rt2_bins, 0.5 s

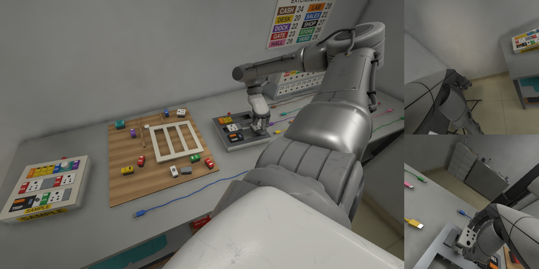R 253 -680 101, 1 -1 -100, -81 59 -1, 40, tips 14 21 134, 26 77 135, 7 78 135, -11 46 60. L 406 561 310, 0 0 -100, -100 0 0, 104, tips 9 10 133, 25 -112 135, 6 -113 135, -11 -113 131. Base. Head -52 46. Camera 101 -65 643, 42 -55 -72, -79 -61 0

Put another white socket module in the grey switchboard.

0 127 129 110 118 114 126 195 129 134 126 127 124 127 128 125 127 128 128 128 128 128 128 128 128 128 0 128 128 128 128 128 128 128 128 128 128 128 128 128 128 128 128 128
